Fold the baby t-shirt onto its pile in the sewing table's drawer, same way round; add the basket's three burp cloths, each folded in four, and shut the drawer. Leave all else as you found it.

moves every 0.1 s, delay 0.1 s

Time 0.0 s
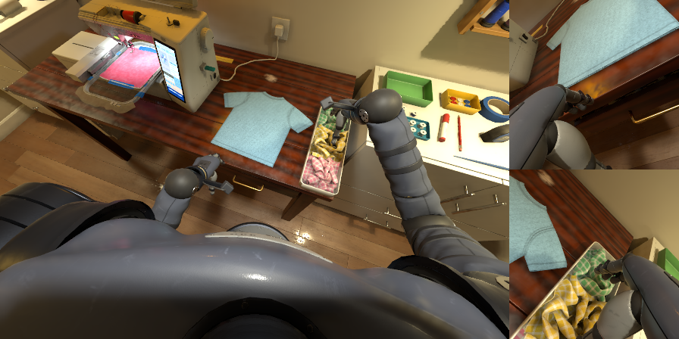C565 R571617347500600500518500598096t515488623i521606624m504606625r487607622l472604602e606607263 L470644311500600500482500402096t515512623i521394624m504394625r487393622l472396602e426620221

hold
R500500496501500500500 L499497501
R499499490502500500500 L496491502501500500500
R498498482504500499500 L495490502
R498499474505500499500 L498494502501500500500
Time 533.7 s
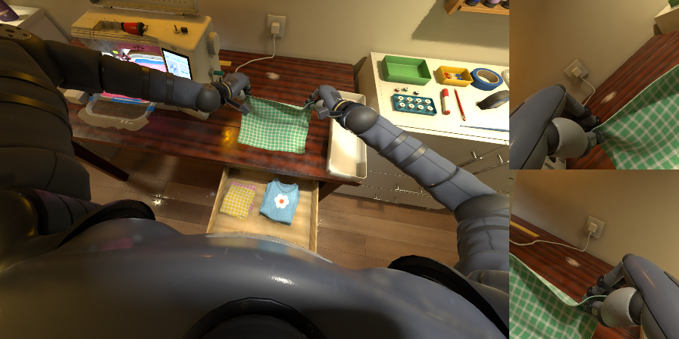C565 R552618371465585540498456590000t515544624i522552626m506550626r487547622l472549609e622588268 L496617381520590539459544420000t516456624i522447626m504456624r487453622l473451609e407546322

R499504493501501501500 L499504493501500499500
R499506489502501501500 L498507488502499499500
R498509486503501501500 L496509485502499499500
R497512482503501501500 L496512482503500499500e495512496
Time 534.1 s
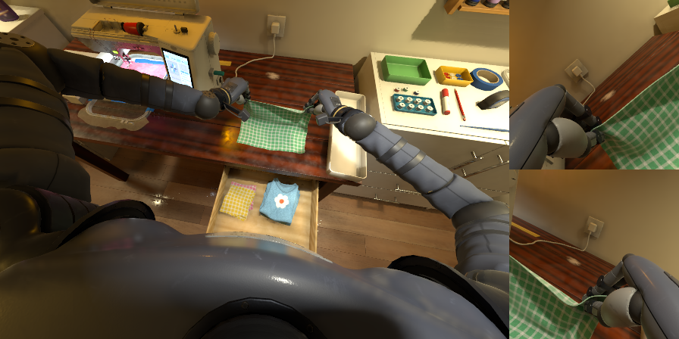C565 R551620367464583542499455589000t515544624i522552626m506550626r487547622l472549609e622591265 L495619377521589540460545421000t516456624i522447626m504456624r487453622l473451609e406548321

R497515480503501501500 L495516479504499498500
R497516479504501501500 L495518477504499498500
R495517479504501500500 L495519478504499498500
R495519480504502499500 L495519479504499497500
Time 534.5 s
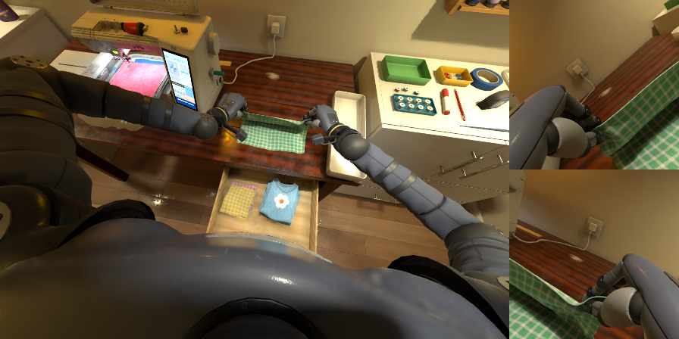C565 R550626359464581547501450587000t515544624i522552626m506550626r487547622l472549609e620598255 L493626368522586546462551423000t516456624i522447626m504456624r487453622l473451609e403556319

R496519480504502499500 L495520479505499497500e499520495
R496520480503502499500 L495521480505499498500
R496520482503502499500 L496520481505499498500
R496518484503502499500 L496519483504499498500
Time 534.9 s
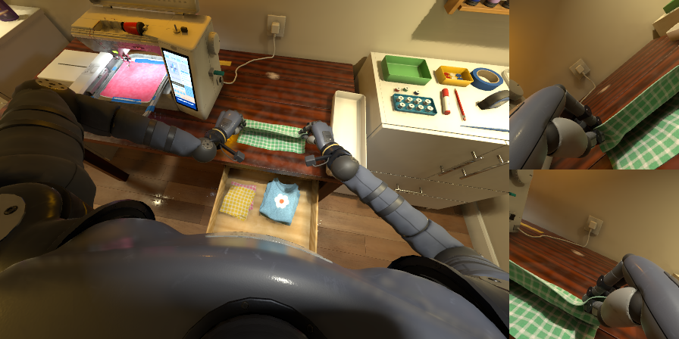C565 R548635350467579552503445584000t515544624i522552626m506550626r487547622l472549609e616607243 L491635359525582552465558426000t516456624i522447626m504456624r487453622l473451609e402565316

R497515487503502499500e487512480 L497516486504500498500
R497511491502502500500 L498512490503500499500
R498509494501501500500 L499509493502500499500
R499505496 L500505497
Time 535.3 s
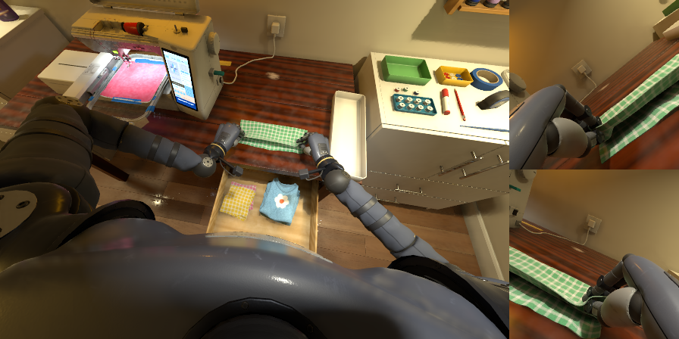C565 R547641345469577556505443582000t515544624i522552626m506550626r487547622l472549609e610612235 L490641353526578557467562429000t516456624i522447626m504456624r487453622l473451609e403572314

hold
R500500500
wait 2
Rt504529484i498483492m499491494r500502500l500502500 Lt503471484i497520491m501503497r500497500l499498500
Rt502509495i499496497m499502498r500510501l499508501 Lt501491494i499505497m500492500r500489501l498492501
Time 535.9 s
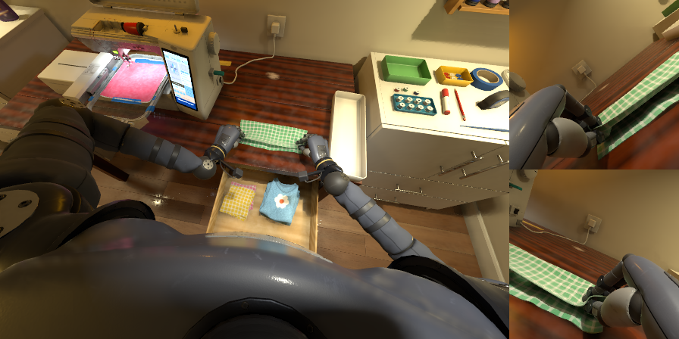C565 R547642344469577556505442582000t515544624i522552626m505550626r487547622l472549609e609613233 L490642353526578557467563429000t516456624i522447626m504456624r487453622l473451609e403574313

Rt501489500i500509500m499513499r500514501l499514501 Lt499510500i499493499m499483502r500485501l499483500
Rt501484501i501511499m501515500r500514500l500515500 Lt499516501i499488500m499486501r500484501
Rt501482501i500513499m500513500r501510499 Lt499518502i498487499m499483502r500491499l501492499
Rt500491501i500507500m500505500l501506499 L500500500500499500500t500510501i499492500m500492501l501496500
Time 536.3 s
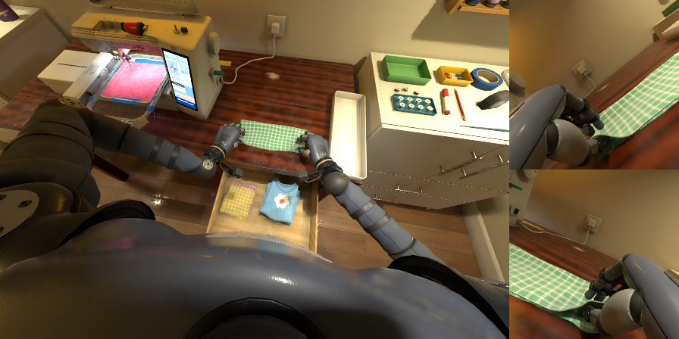C565 R547642344469577556505442582014t515533624i521561625m504563625r487562622l472564610e609613233 L490642353526578557467563429012t515467624i521438626m504440625r487436623l472435609e403574313

Rt500498500i500502500 Lt500503500i500498499
Rr500501500 L500500499
Lm500501499l500499500
R501499500
R501499499 L499499500
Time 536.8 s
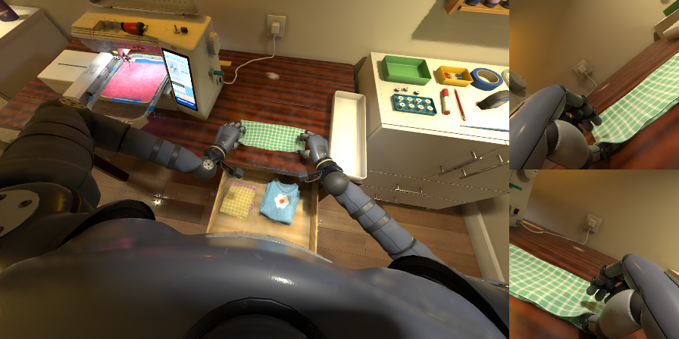C565 R547642344469577556505442582023t515528624i521566625m504566625r488566622l472568609e609613233 L490642353526578557468563429022t515472624i521434625m504434625r487435621l472432609e403574313

R501499499 L499498500
R501499499
L500499500t500499500
R500499500 L499499500
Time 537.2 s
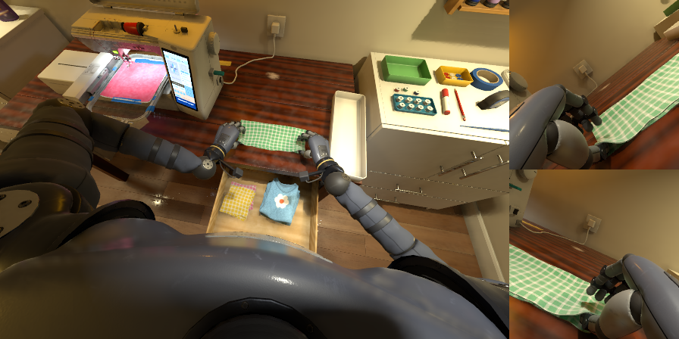C565 R547641344469577556505442582023t515528624i521566625m504566625r488566622l472568609e609613233 L489641353526578557468563429023t515472624i521434625m504435625r487435621l472432609e403574313

R500499500
hold
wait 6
R501500496 L499499497
R502499492 L497499494
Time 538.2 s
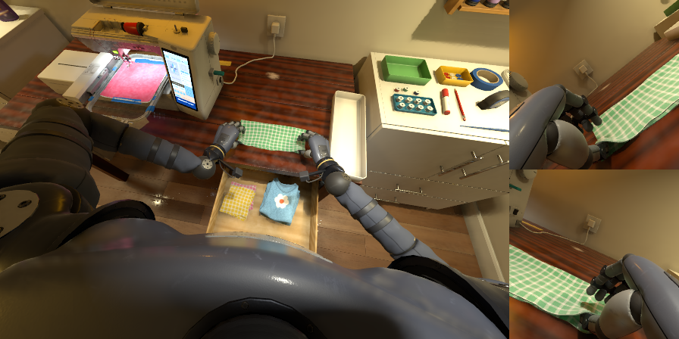C565 R547641344469577556505442582023t515528624i521566625m504566625r488566622l472568609e610613233 L489641353526578557468563429022t515471624i521434625m504435625r487435621l472432609e402573313

R504498489 L494498492
R506497486 L492496490
R508493483 L490492489e485499488
R509489483 L489487488500501500500
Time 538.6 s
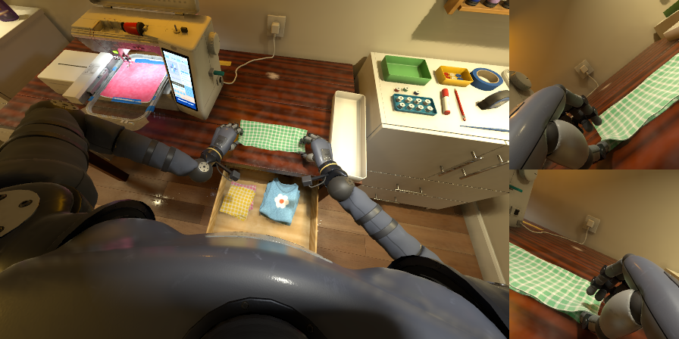C565 R549640339469577556504442582023t515528624i521566625m504566625r488566622l472568609e611611228 L487640350526578557468563429022t515471624i521434625m504435625r487435621l472432609e400573311

R510487485499500498500 L491485491498503501500
R510486489498500496500 L494484496497505502500
R510485493497500495500 L496485500495507504500
R509485495496500494500 L497487502493510505500
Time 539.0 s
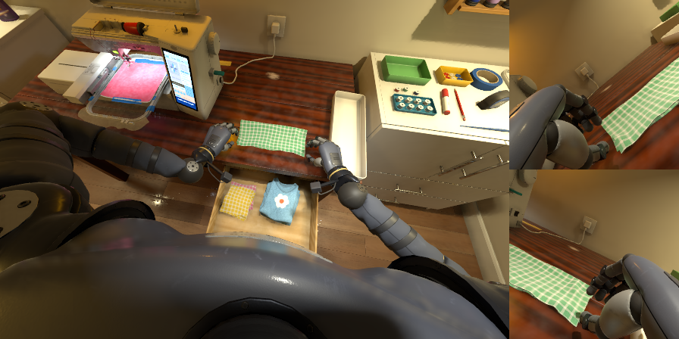C565 R554635333471578555503443582023t515528624i521566625m504566625r488566622l472568609e618605224 L483634346527579554464561429022t515471624i521434625m504435625r487435621l472432609e392568306

R508485495495500493500 L497487502493511506500
R508485495495500492500 L497487502493510506500
R508485496495500492500e516480514 L498488502493510505500e489482491
R507485497495500493500 L499489502493510505500e491482493
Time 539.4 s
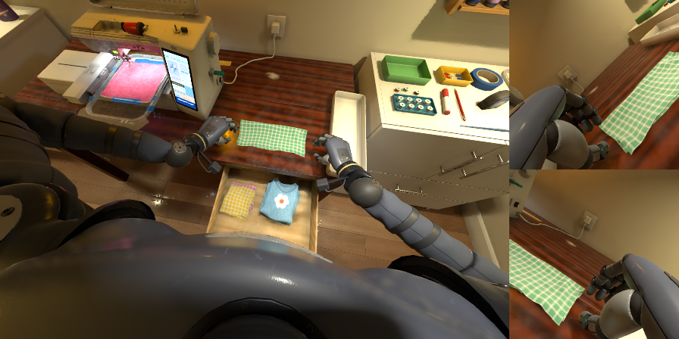C565 R558628330480584550497449586023t515528624i521566625m504566625r488566622l472568609e626597228 L482628346527587541448549430022t515471624i521434625m504435625r487435621l472432609e387558303

R506485497495500493500 L499490502493510505500e496480498
R505485497495499493500 L500491502493510505500e497480500
R504486499495499494500 L500492502493509505500e499486500
R502488500496500495500 L500494502495508504500e501488502
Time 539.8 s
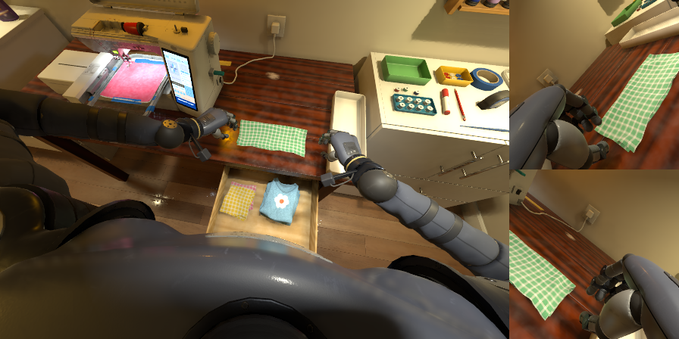C565 R561622329489590543492456589023t515528624i521566625m504566625r488566622l472568609e631590234 L481624346525593527434537435022t515471624i521434625m504435625r487435621l472432609e384550301

R501492499497500496500 L500496501496506503500e501490503
R501494499498500497500e501499503 L500498500497504502500e502492503
Re500499503 L500499500
hold
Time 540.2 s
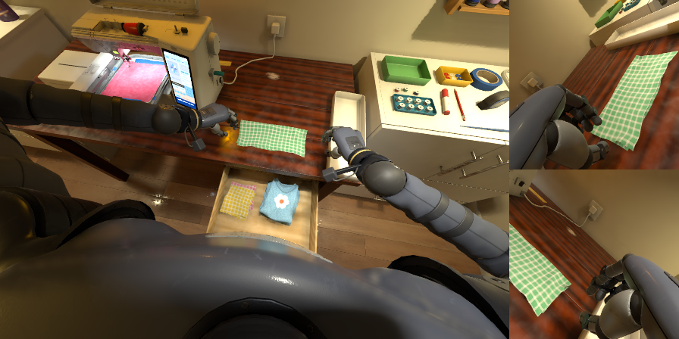C565 R562618328495592539489461591023t515528624i521566625m504566625r488566622l472568609e632588237 L481623346523595519427530439022t515471624i521434625m504435625r487435621l472432609e385546302

hold
hold
Le499504499
Re500500501 Le496510495
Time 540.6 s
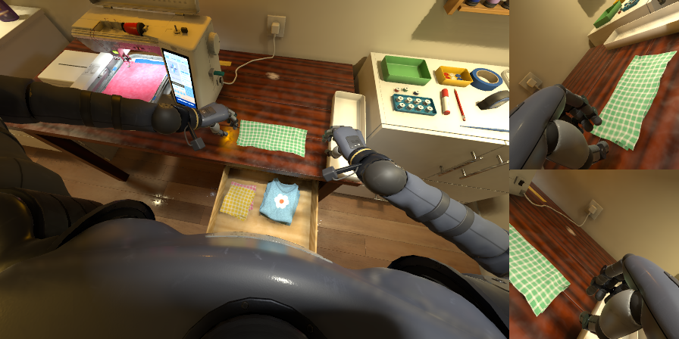C565 R562618328495592539489461591023t515528624i521566625m504566625r488566622l472568609e632588238 L481623346523595519426530439022t515471624i521434625m504435625r487435621l472432609e385545302

Le494514492
Le495515492
Le495515492
Le495514492
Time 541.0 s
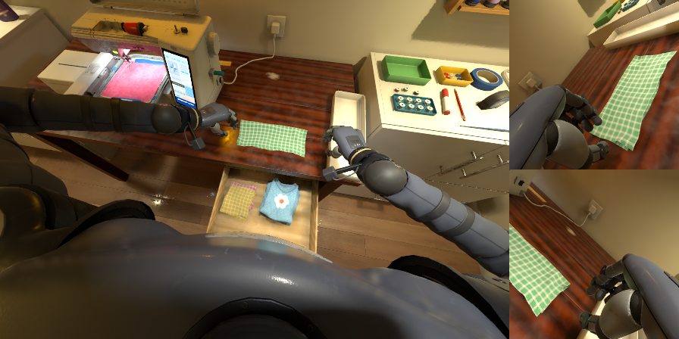C565 R562618328495592539489461591023t515528624i521566625m504566625r488566622l472568609e632588238 L481623346523596519426530439022t515471624i521434625m504435625r487435621l472432609e383551299

Le496515492
Le498515493
Le497515492
Le498515492
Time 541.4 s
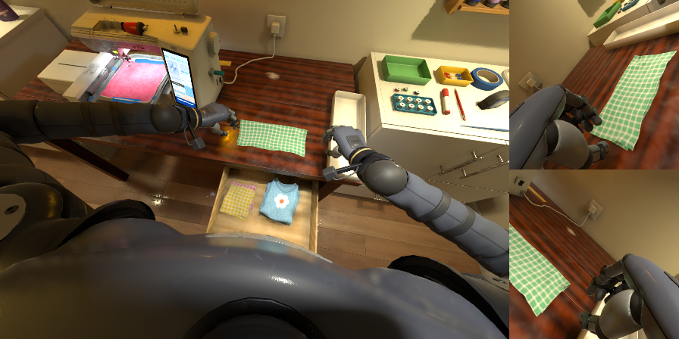C565 R562618328495592539489461591023t515528624i521566625m504566625r488566622l472568609e632588238 L481622346523596519426530439022t515471624i521434625m504435625r487435621l472432609e381557296

Le498515492
Le499514493
hold
hold
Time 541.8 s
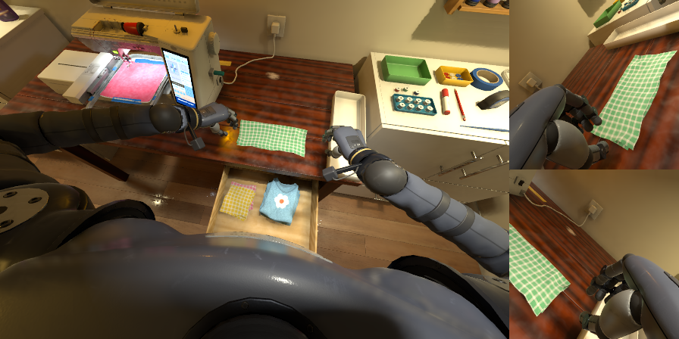C565 R562618328495592539489461591023t515528624i521566625m504566625r488566622l472568609e632588238 L481622346523596519426530439022t515471624i521434625m504435625r487435621l472432609e381563293

hold
L502500501500502501500t500507500i500494500m500493500r500493500l500493500
L505500502500504501500
L508500503499507502500t500506500
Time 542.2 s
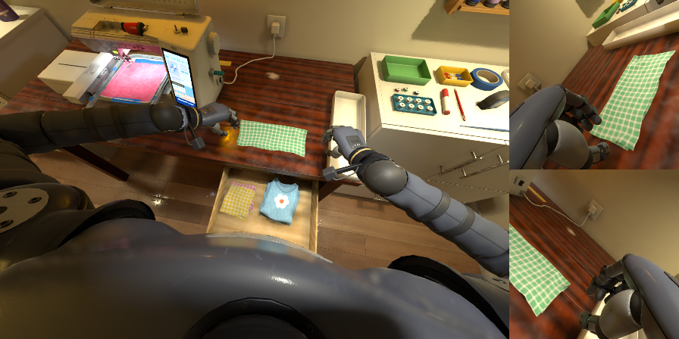C565 R562618328495592539489461591023t515528624i521566625m504566625r488566622l472568609e632588238 L482622347523596518425529441028t515475624i521431625m504431625r487431621l472428609e381564293

L510500504499509503500
L514501505499511504500
L518502505498513504500
L519503507498514504500
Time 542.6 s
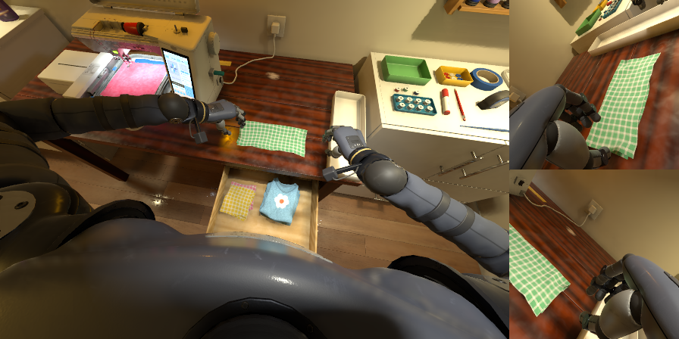C565 R562618328495592539489461591023t515528624i521566625m504566625r488566622l472568609e632588238 L487623348520597513415524452035t515478624i521428625m504428625r487428621l472425609e385561300

L520503507498514504500
L521503507498514505500
L522504507499514505500
L523506507499514504500
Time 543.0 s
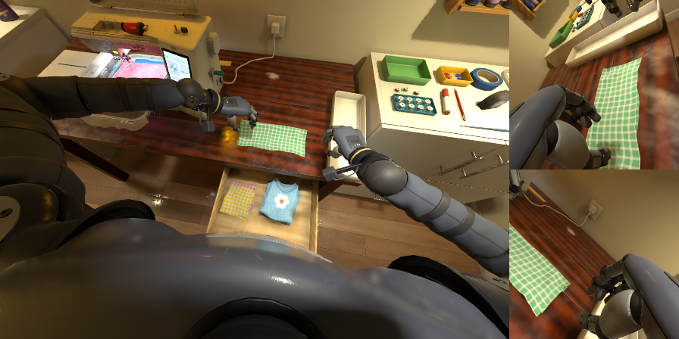C565 R562618328495592539489461591023t515528624i521566625m504566625r488566622l472568609e632588238 L496625351515599506406516471035t515478624i521428625m504428625r487428621l472425609e394558311

L524506507498514504500
L524507507498515504500
L525508507499515504500
L526511507500514505500
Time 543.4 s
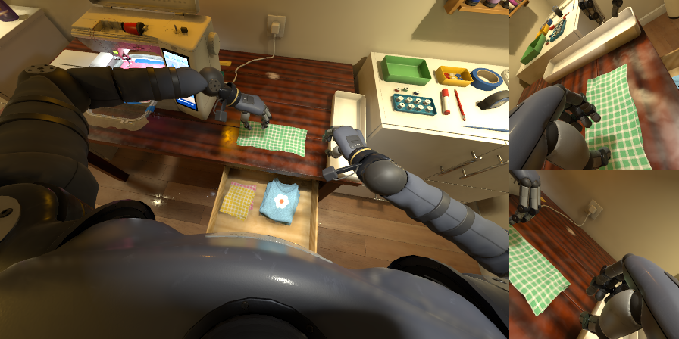C565 R562618328495592539489461591023t515528624i521566625m504566625r488566622l472568609e632588238 L506628355510599501401510493035t515478624i521428625m504428625r487428621l472425609e407561320

L526516507500513505500
L524519506501511504500
L521519505501509504500
L516515504501507503500
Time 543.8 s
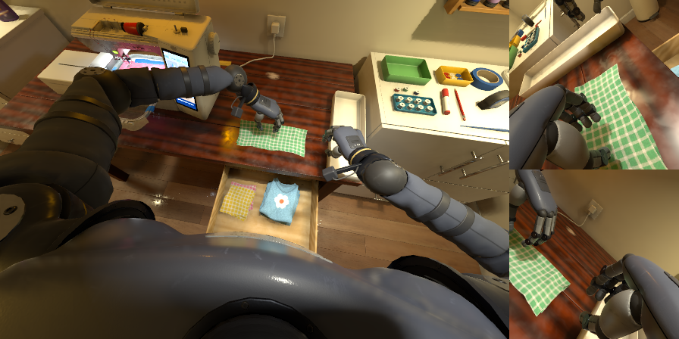C565 R562618328495592539489461591023t515528624i521566625m504566625r488566622l472568609e632588238 L517635357503600500401503512035t515478624i521428625m504428625r487428621l472425609e423566327

L511511503500505502500
L505505502
L501501500501501500500
Le500497501
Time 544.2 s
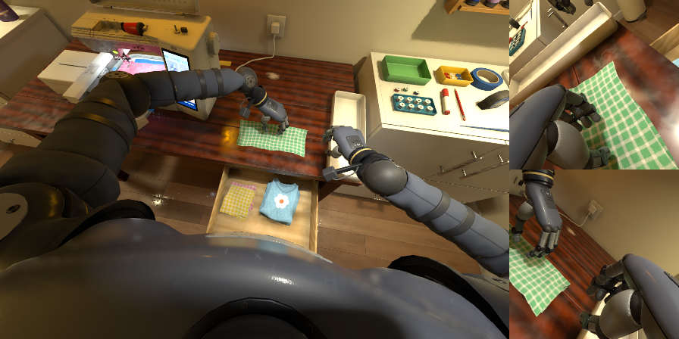C565 R562618328495592539489461591023t515528624i521566625m504566625r488566622l472568609e632588238 L521639359500600499402500518035t515478624i521428625m504428625r487428621l472425609e432569328

hold
L500500500
hold
L500502500
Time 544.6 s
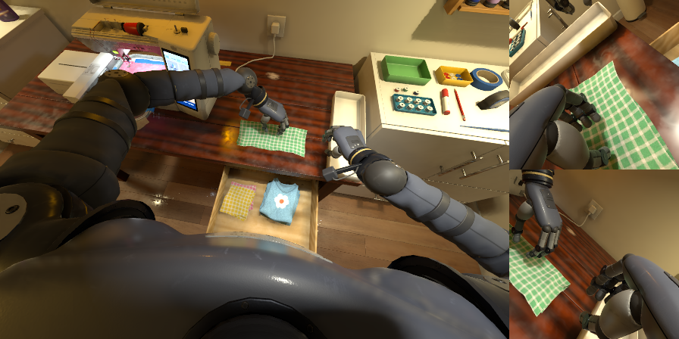C565 R562618328495592539489461591023t515528624i521566625m504566625r488566622l472568609e632588238 L521639359500600500402500518035t515478624i521428625m504428625r487428621l472425609e432569328

L500504500
L500506500
L500508500
L500508500
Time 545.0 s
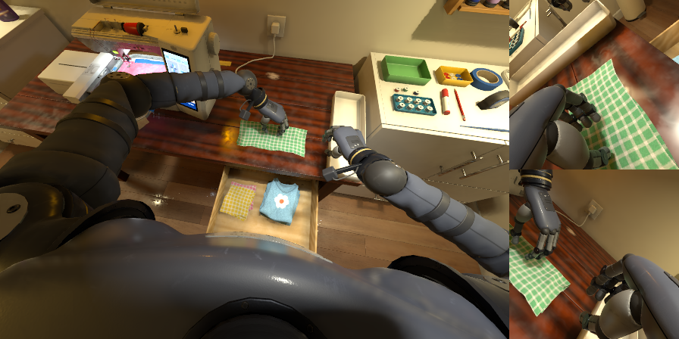C565 R562618328495592539489461591023t515528624i521566625m504566625r488566622l472568609e632588238 L521641359500600500402500518035t515478624i521428625m504428625r487428621l472425609e433570328

L500508500
L500506500
L500505500
hold
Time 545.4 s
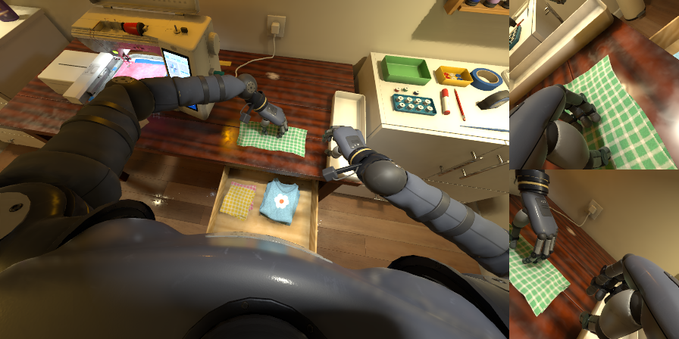C565 R562618328495592539489461591023t515528624i521566625m504566625r488566622l472568609e632588238 L521645359500600500402500518035t515479624i521428625m504428625r487428621l472425609e433572328

Li500499501
hold
hold
Lt501489500i500507501m500508502r500508501l500511500
Lt501483501i501507501r499507502l499511500
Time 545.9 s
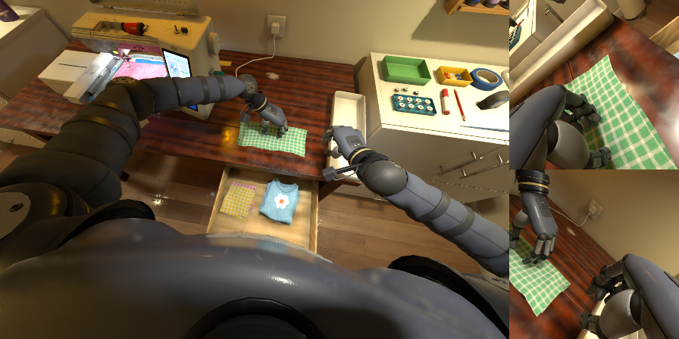C565 R562618328495592539489461591023t515528624i521566625m504566625r488566622l472568609e632588238 L522645359501600500402501518035t515479624i521429626m504428625r487428622l472426609e434572328

Lt501483500i501507501m500508501r499507501l499510500
Lt501489499i500509499m500511498r500509499l501508500
Li499510498m500511497r501510498
Li499511497m500510497
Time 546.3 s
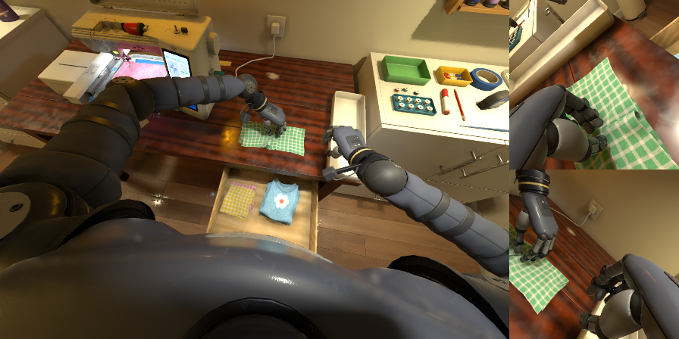C565 R562618328495592539489461591023t515528624i521566625m504566625r488566622l472568609e632588238 L522644359501600500402501518008t517462625i522438626m504440626r486439622l472440610e434572328

Li499508498
hold
Lt500497499
Li500504499
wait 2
L499502500
L499500500
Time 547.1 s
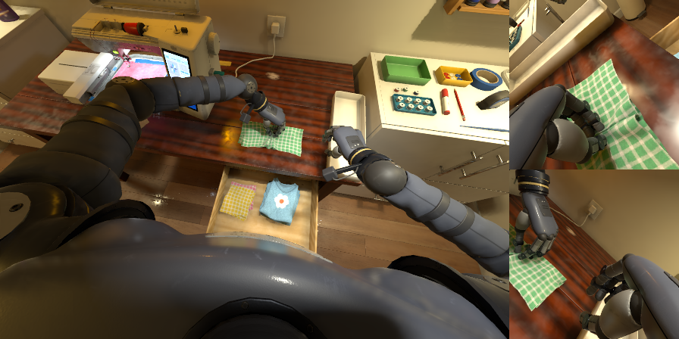C565 R562618328495592539489461591023t515528624i521566625m504566625r488566622l472568609e632588238 L522644359501600500402501518002t516462625i521444625m504446624r487444621l473442609e434572328

L499499500
L499497500
L499494500
L500492500
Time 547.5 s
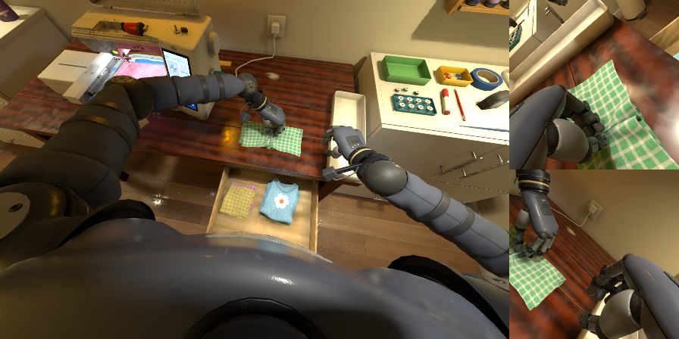C565 R562618328495592539489461591023t515528624i521566625m504566625r488566622l472568609e632588238 L521643359500600500402500518001t516462624i521446625m504447624r487444621l473442609e433572328

L500492500
L500492500
L500493500
L500495500
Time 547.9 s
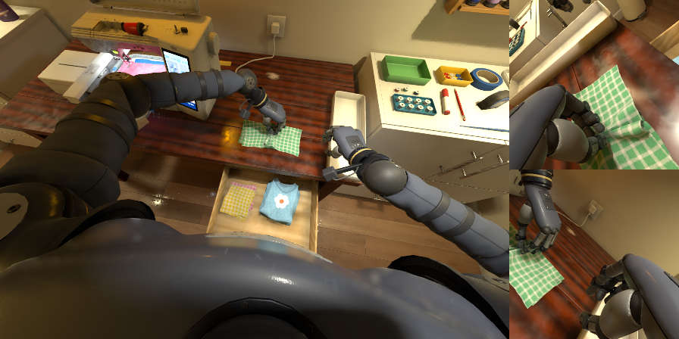C565 R562618328495592539489461591023t515528624i521566625m504566625r488566622l472568609e632588238 L521640359501600500402500518000t516462624i521446625m504447624r487444621l473442609e432570328

L500496500e501496502
L500497500e499495501
hold
hold
